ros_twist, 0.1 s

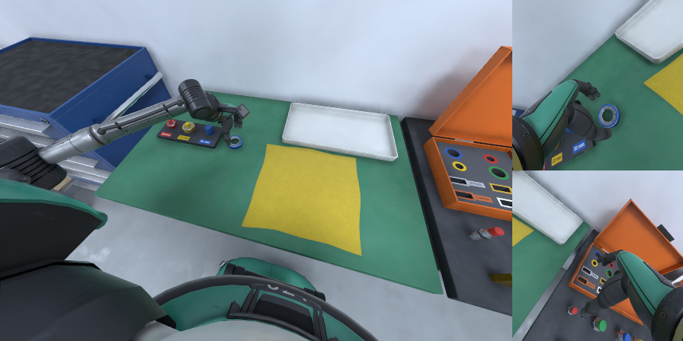R 421 -426 184, 0 0 -100, 100 0 0, 96, tips 15 -12 123, 24 105 124, 6 106 125, -10 40 66, -21 39 60. L 524 229 52, 1 0 -100, -100 3 -1, 72, tips 15 -4 125, 23 -90 126, 6 -91 126, -10 -40 66, -21 -39 59. Base. Head 16 49. Camera 135 21 466, 52 18 -83, 27 -96 -4

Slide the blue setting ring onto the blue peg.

right_twist: {linear: {x: 0.000, y: 0.000, z: 0.000}, angular: {x: 0.00, y: 0.00, z: 0.00}}
right_gripper: {position: 0.096}
right_thumb: {thumb_x: 0.000, thumb_y: 0.000, thumb_z: 0.000}
right_index: {index_x: 0.000, index_y: 0.000, index_z: 0.000}
right_middle: {middle_x: 0.000, middle_y: 0.000, middle_z: 0.000}
right_ring: {ring_x: 0.000, ring_y: 0.000, ring_z: 0.000}
right_little: {little_x: 0.000, little_y: 0.000, little_z: 0.000}
left_twist: {linear: {x: 0.001, y: 0.000, z: -0.072}, angular: {x: 0.00, y: 0.00, z: 0.00}}
left_gripper: {position: 0.072}
left_thumb: {thumb_x: 0.000, thumb_y: 0.000, thumb_z: 0.000}
left_index: {index_x: 0.000, index_y: 0.000, index_z: 0.000}
left_middle: {middle_x: 0.000, middle_y: 0.000, middle_z: 0.000}
left_ring: {ring_x: 0.000, ring_y: 0.000, ring_z: 0.000}
left_little: {little_x: 0.000, little_y: 0.000, little_z: 0.000}
cmd_vel: {linear: {x: 0.000, y: 0.000}, angular: {z: 0.00}}
head: {pan: 0.00, tilt: 0.00}
